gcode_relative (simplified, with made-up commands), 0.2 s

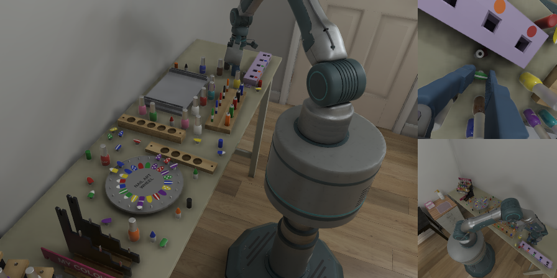R 554 -275 818, -5 8 -100, -50 86 9, 25. Base. Camera -248 969 1672, 46 -61 -64, -78 -63 5

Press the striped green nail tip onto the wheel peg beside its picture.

G91 G1 X-4.2 Y19.4 Z32.2 A0.2 B0.2 C-1.0 S0.0
